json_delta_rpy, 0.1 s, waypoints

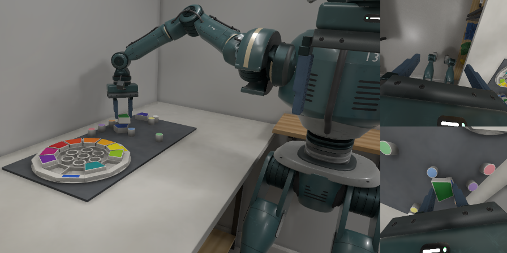R 46 -722 861, -1 4 -100, 80 -60 -3, 41. L 478 51 1126, 0 0 -100, 0 -100 0, 110. Base. Camera 874 62 1215, -82 -48 -32, -52 85 7

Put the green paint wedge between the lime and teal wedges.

{"right": {"position": {"x": 139.6, "y": 97.5, "z": 0.0}, "rotation": {"roll": 2.9, "pitch": 2.5, "yaw": -26.2}, "grip": 0.28}, "left": {"position": {"x": 0.1, "y": 0.0, "z": -0.8}}, "base": {"forward": -0.2, "left": -0.2, "turn_left": 0.0}}
